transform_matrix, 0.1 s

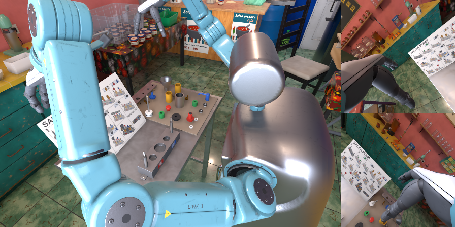R 531 -197 476, 0 0 -100, 100 0 0, 96, tips 15 -12 123, 21 106 124, 4 106 125. L 514 284 456, 0 -1 -100, -100 0 0, 96, tips 15 12 123, 21 -106 124, 4 -106 125. Base. Camera 156 522 730, 30 -71 -63, -93 -36 -3
right matrix: 0.001 1.000 -0.002 0.531 1.000 -0.001 0.001 -0.197 0.001 -0.002 -1.000 0.476; gripper: 0.096; thumb: 0.015 -0.012 0.123; index: 0.021 0.106 0.124; middle: 0.004 0.106 0.125
left matrix: -0.001 -1.000 -0.002 0.514 -1.000 0.001 -0.005 0.284 0.005 0.002 -1.000 0.456; gripper: 0.096; thumb: 0.015 0.012 0.123; index: 0.021 -0.106 0.124; middle: 0.004 -0.106 0.125
base: 0.000 0.000 0.000

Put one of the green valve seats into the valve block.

right matrix: 0.000 1.000 -0.001 0.531 1.000 0.000 0.003 -0.199 0.003 -0.001 -1.000 0.476
left matrix: -0.001 -1.000 -0.002 0.514 -1.000 0.001 -0.003 0.282 0.003 0.002 -1.000 0.456
base: 0.002 0.012 0.000
